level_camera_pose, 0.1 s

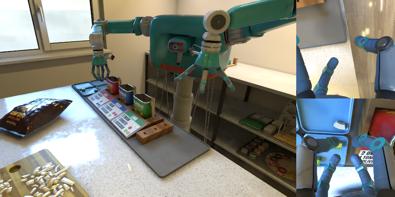R -263 355 1032, 4 100 -7, -5 -7 -100, 30, tips 0 -22 123, 22 0 123, 0 21 123, -21 0 123. L 195 239 612, -4 100 1, 33 0 94, 40, tips 0 26 123, 95 0 110, 0 -26 123, -96 0 109. Base. Camera 449, 1 42 91, 100 -2 0
R434589508504600493495493400030t500500500i500500500m500500500r500500500 L549560403496600501533500594040t500500500i500500500m500500500r500500500 B500500500

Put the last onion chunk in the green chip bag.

R435592510505600493491493401030i499500500r501500500 Li502500498r500500501
